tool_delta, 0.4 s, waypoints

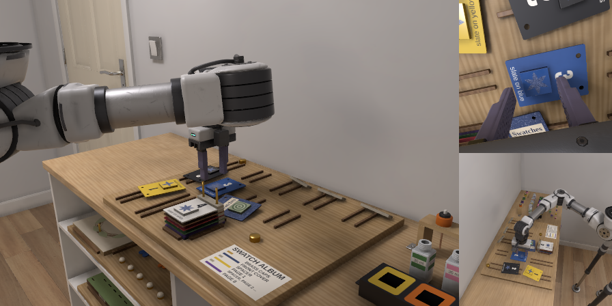R -48 376 975, 0 100 0, 76 0 65, 50. Base. Camera 448, -1 32 95, 100 2 0

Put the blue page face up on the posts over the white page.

R495501529500500501500 B500500500
